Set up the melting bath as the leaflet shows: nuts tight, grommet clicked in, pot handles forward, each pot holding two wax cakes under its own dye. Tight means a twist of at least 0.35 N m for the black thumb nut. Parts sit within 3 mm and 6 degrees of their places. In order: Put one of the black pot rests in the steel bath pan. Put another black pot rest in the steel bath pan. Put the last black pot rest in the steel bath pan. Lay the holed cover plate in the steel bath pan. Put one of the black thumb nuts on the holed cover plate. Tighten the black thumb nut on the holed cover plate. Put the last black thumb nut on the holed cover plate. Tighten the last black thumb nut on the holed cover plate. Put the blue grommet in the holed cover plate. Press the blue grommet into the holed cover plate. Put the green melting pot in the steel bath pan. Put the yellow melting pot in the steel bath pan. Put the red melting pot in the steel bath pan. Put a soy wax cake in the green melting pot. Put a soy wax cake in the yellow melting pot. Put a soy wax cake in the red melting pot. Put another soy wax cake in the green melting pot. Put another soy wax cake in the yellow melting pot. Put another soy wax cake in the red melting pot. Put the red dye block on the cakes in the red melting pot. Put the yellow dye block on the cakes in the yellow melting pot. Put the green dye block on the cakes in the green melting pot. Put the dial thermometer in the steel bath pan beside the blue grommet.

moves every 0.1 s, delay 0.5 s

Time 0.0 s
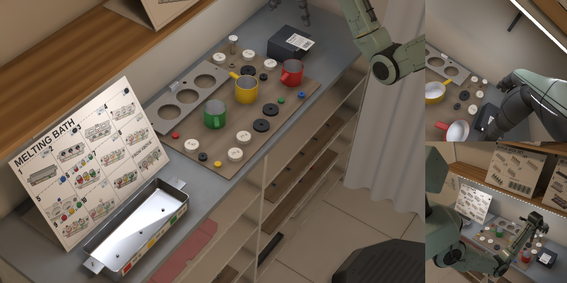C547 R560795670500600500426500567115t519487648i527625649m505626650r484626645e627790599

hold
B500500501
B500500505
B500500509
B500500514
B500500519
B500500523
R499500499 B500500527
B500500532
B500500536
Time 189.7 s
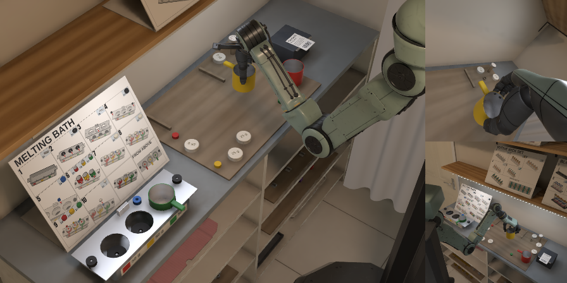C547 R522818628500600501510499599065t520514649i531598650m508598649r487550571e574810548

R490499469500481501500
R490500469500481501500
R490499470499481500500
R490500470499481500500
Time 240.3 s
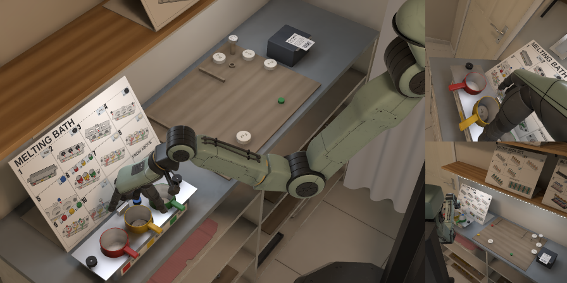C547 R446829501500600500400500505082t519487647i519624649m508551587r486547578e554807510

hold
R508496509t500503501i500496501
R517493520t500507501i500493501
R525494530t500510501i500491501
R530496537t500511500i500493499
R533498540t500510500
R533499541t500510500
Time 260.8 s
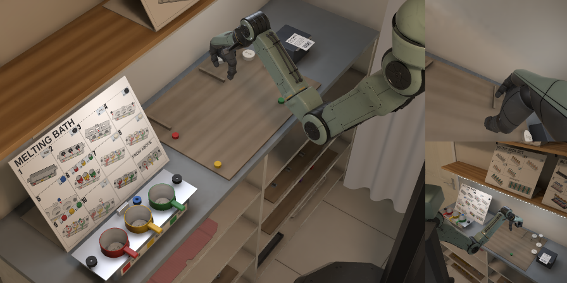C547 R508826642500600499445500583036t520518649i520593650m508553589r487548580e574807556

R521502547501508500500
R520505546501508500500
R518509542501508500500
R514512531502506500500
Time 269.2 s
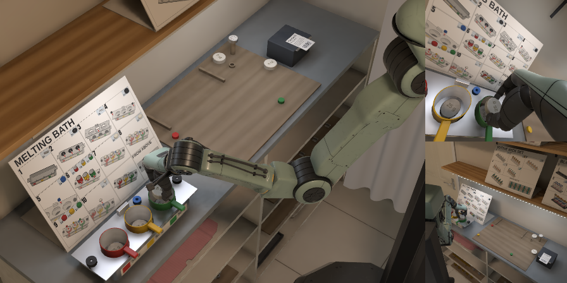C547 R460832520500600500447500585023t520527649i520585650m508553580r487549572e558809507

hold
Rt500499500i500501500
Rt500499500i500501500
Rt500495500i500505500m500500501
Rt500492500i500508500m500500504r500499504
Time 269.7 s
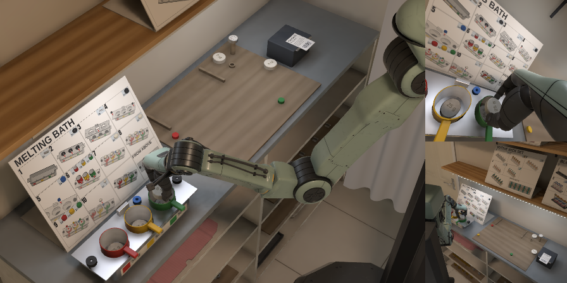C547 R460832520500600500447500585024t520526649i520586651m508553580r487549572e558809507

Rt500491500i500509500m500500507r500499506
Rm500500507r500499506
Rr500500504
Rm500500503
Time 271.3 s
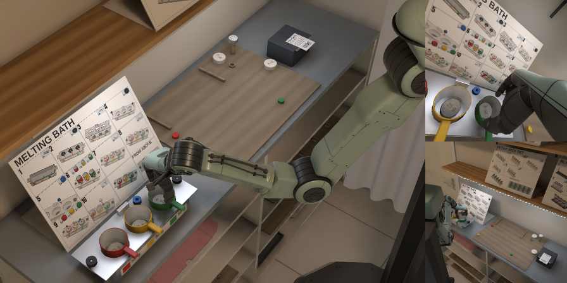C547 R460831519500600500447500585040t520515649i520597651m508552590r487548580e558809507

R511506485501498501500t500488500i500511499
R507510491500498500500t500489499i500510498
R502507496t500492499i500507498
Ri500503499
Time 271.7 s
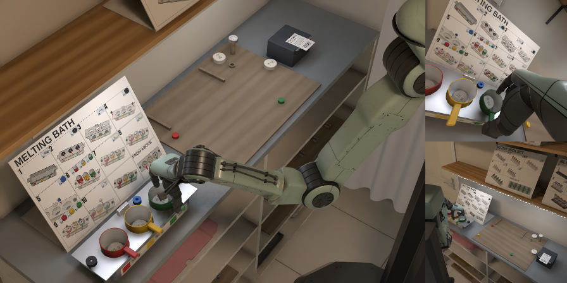C547 R466830511498600503443497582057t520504649i520609651m508552590r487548580e563811504

R500501500
hold
R501502500
R501509500
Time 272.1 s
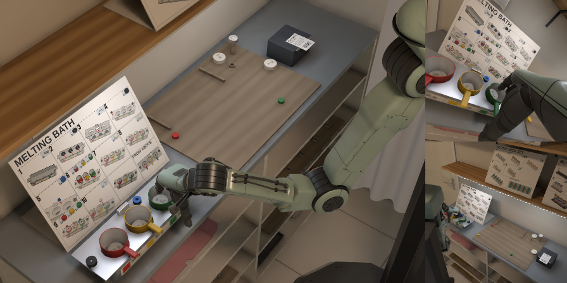C547 R470832506497600504440494580079t519489648i520622649m508552590r487548580e568814503

R501517500
R500518500
R500514500
R500511500
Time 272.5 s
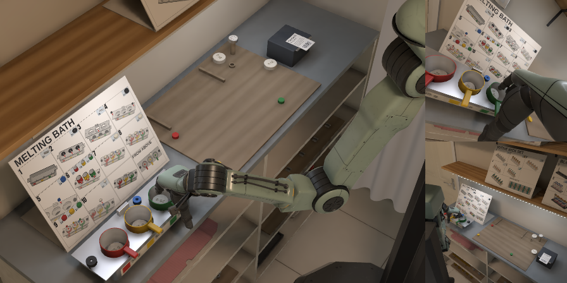C547 R470833505497600504440495580083t519487647i520624649m508552590r487548580e568814503

R501508500
R502504501
R503502501
R504502502
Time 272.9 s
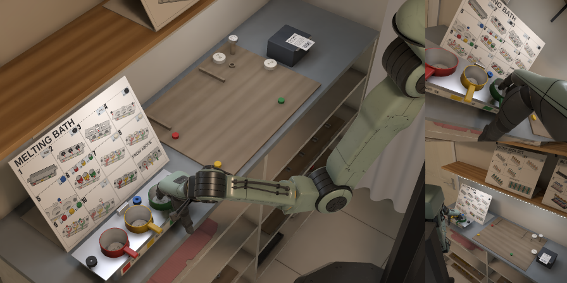C547 R470839505497600504440495580083t519487647i520624649m508552590r487548580e570815503

R504500501
R503492501
R501483501i500499500
R496473504499501499500
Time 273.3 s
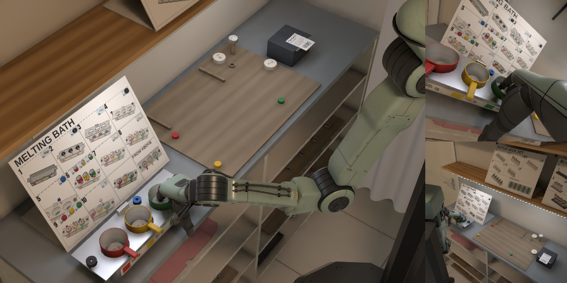C547 R471842506496600504440494580083t519487647i520626648m508552590r487548580e572815504

R491469509499502499500
R483480520499504498500
R475493528498505498500
R476499528498504498500
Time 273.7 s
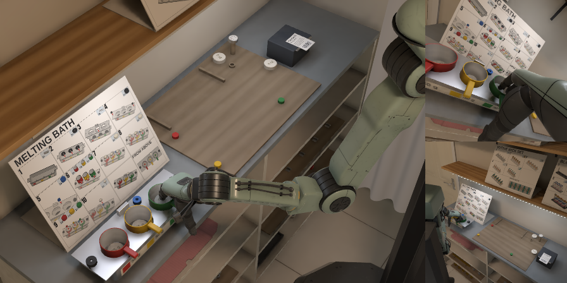C547 R472840506497600504440494580083t519487647i520625648m508552590r487548580e573816504

R481500521498503499500
R490499511499502500500
R498499503
hold
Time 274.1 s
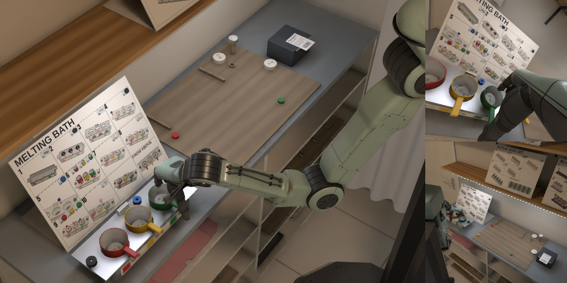C547 R467830512499600503443497582080t519487647i520620650m508552590r487548580e565813504

hold
hold
hold
hold
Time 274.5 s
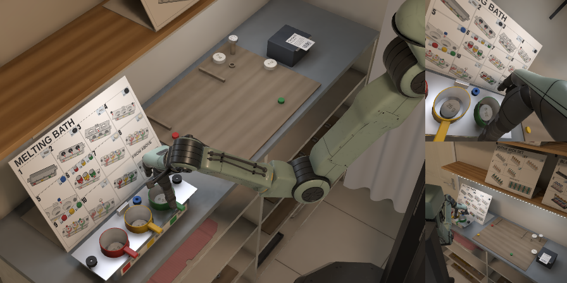C547 R460830520501600500447501585080t519487647i520620650m508552590r487548580e557809507

R506496510500499500500t500502501i499500500
R512493522500497500500t500505501i500496500
R518493533500495500500t500508501i500493500
R522495541500493500500t500511501i500491500
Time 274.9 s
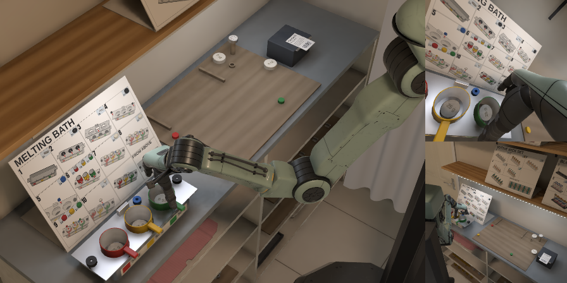C547 R460830520500600500447500585080t519487647i520620650m508552590r487548580e557809507

R523498544500493500500t500510501i500491500
R524499544500493500500i500490500
R524500545500493500500t500505499i500490500
R524500546500493500500t500503498i500490500
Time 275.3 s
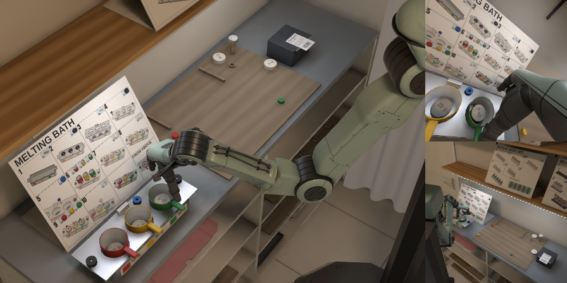C547 R464828526500600500444500583076t520489648i520617651m508552590r487548580e559810509

R525500546500493500500t500506499i500491500
R525500546501494500500t500508500i500496500
R524500546501494500500t500510500i500496500
R525500546500493499500t500511500
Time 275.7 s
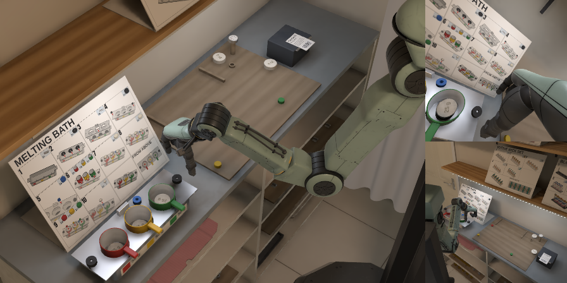C547 R475827545500600500435500576058t520501650i520605650m508552590r487548580e569815517

R525500546500493500500t500501500i500496500m500500499
R524500546501493500500t500503500i500494499m500500497r500500497
R525500546501493500500i500500499m499500500r500500501
R525500545500493500500t500501500m500500501r500500501
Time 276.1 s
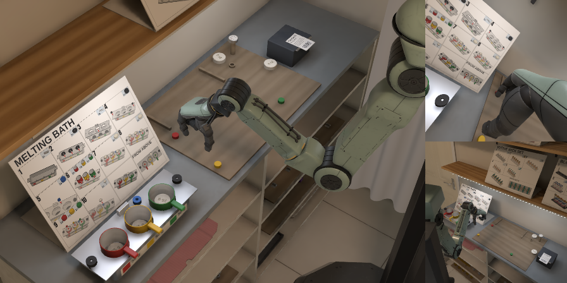C547 R486827565500600500427500569046t520508649i520596650m508552590r487548580e578817523

R524500546500493500500t500503500m500500502
R524499546501493500500
R525500546501494500500
R525500546500494500500
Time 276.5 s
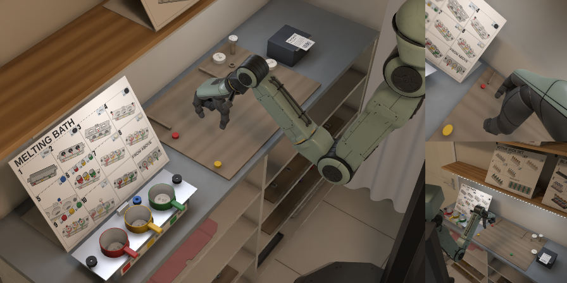C547 R497827585500600500420500560038t520514649i520590650m508552588r487548578e582818530

R525500546500493499500t500501500
R524499546501493499500
R524500546501493500500
R525500546500493500500
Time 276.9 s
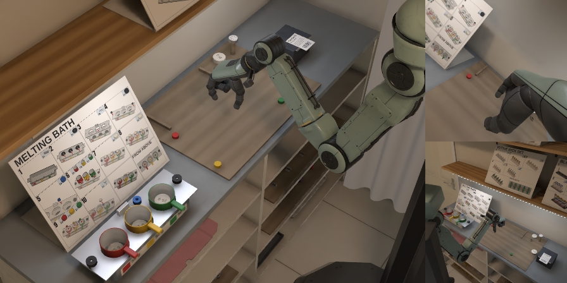C547 R509827605500600500414500550036t520517649i520593649m508552589r487548580e584816539

R525499546500493500500
R525499546501493500500
R525500545501493500500
R524500545501493500500
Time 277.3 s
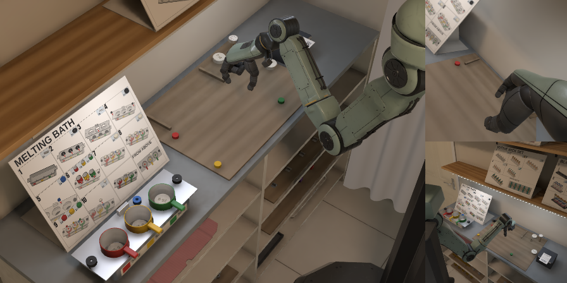C547 R520827625500600500409500541035t520518649i520593649m508552590r487548580e585813551

R524501545501494500500
R524502544500494500500
R523504541500494500500
R521505538501494500500
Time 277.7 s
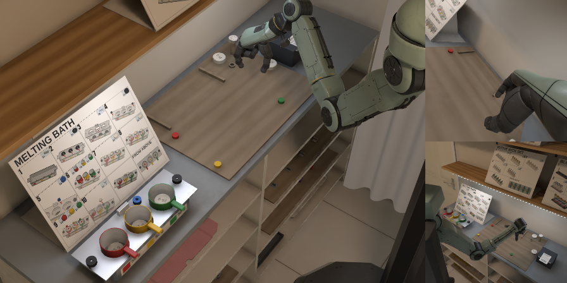C547 R531827646500600500405500530035t520518649i520593649m508552590r487548580e588806566

R516509530501495500500
R511512520501497500500
R506510510
hold
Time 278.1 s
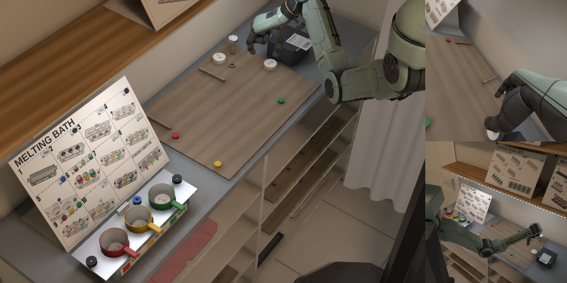C547 R542828665500600499402500520035t520518649i520593649m508552590r487548580e591795582

R499500500
hold
hold
hold
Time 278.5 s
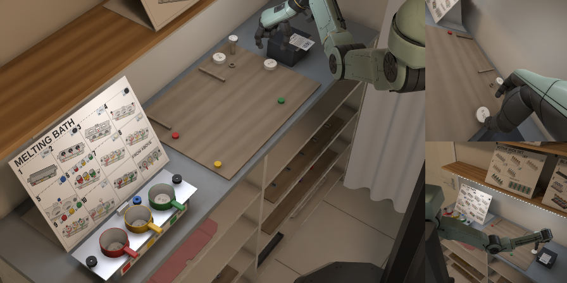C547 R549832677499600499401500514035t520518649i520593649m508552590r487548580e594783593

hold
hold
hold
Re500505500
R500499500e500508501
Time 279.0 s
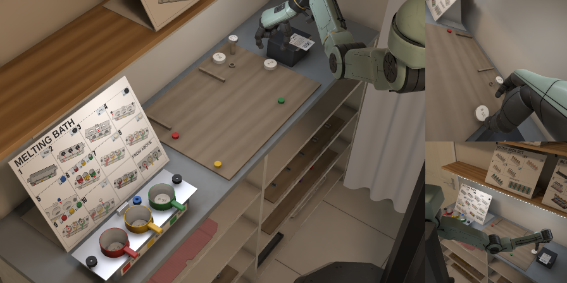C547 R549832677500600500401500514035t520518649i520593649m508552590r487548580e594782594

Re500510501
Re500510502
Re499512502
Re499513503
Re499514503
Re499515504
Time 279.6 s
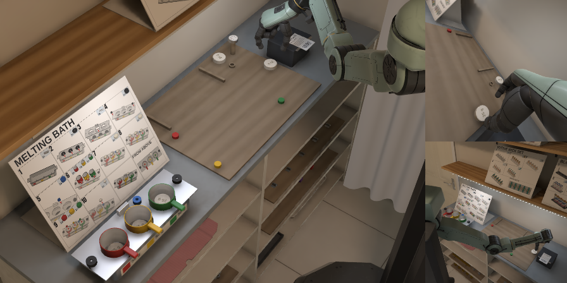C547 R549832677500600500401500514035t520518649i520593649m508552590r487548580e594784594

Re499515504
Re499514504
Re499513504
Re499513504
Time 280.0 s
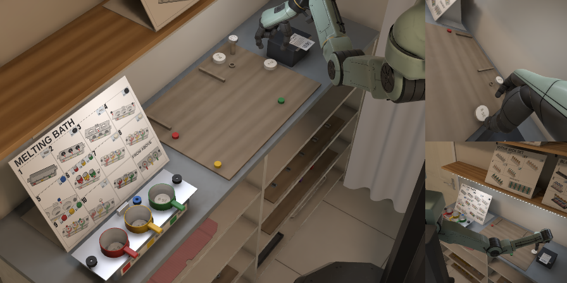C547 R549832677500600500401500514035t520518649i520593649m508552590r487548580e594790594

Re499513505
Re499513505
Re499513505
Re499512505
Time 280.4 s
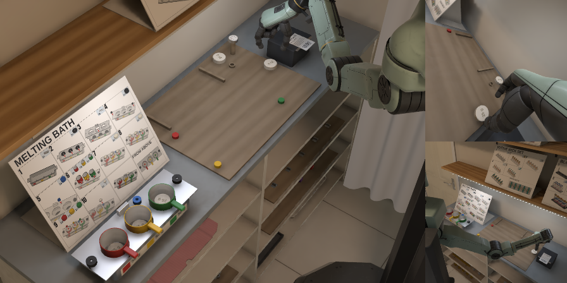C547 R549832677500600500401500514035t520518649i520593649m508552590r487548580e594797596

R500500500e499510504
Re499508503
Re499506503
hold
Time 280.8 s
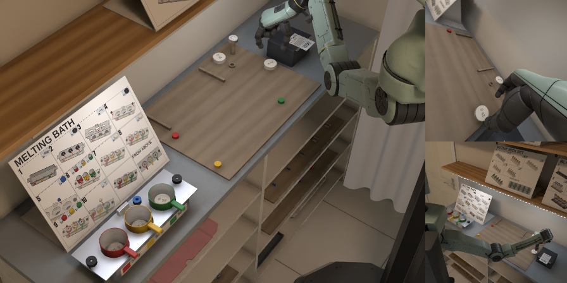C547 R549832677500600500401500514035t520518649i520593649m508552590r487548580e593803598

Re500503501
hold
hold
hold
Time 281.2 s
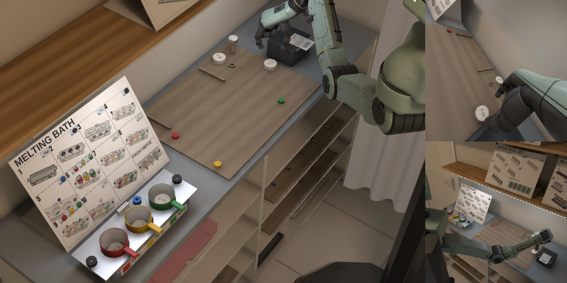C547 R549832677500600500401500514035t520518649i520593649m508552590r487548580e593807599

hold
R500501499
R500502499
R500501500
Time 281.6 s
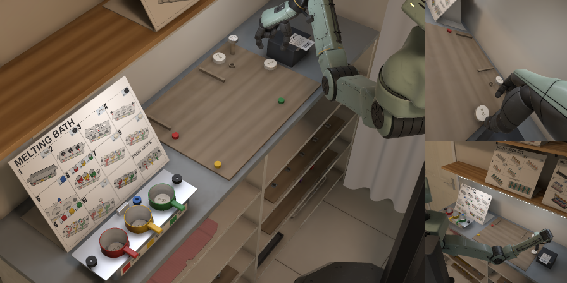C547 R549832677500600500401500514035t520518649i520593649m508552590r487548580e593809600

hold
hold
hold
hold
R500512499
